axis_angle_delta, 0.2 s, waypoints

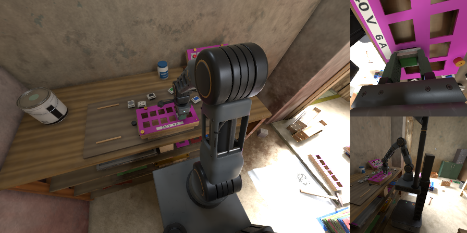R 412 -11 85, 1 0 -100, 100 -2 1, 36. Base. Camera 9 145 677, 55 -17 -82, -30 -96 0

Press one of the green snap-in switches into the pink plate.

position: 0.0 0.0 0.0; gripper: 0.0
base: 0.0 0.0 0.0
